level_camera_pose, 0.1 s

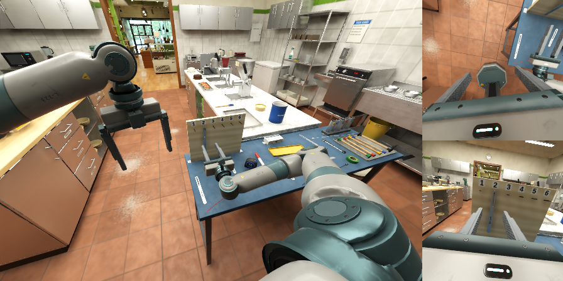R -6 479 590, -29 0 96, 96 0 29, 60. L -196 307 337, 0 100 0, 81 0 58, 128. Base. Camera 680, 0 59 80, 100 0 0
R498620397471500596596500529060 L451577334500600500581500558128 B500500500

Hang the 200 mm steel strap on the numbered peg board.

R497620403471500596596500529036
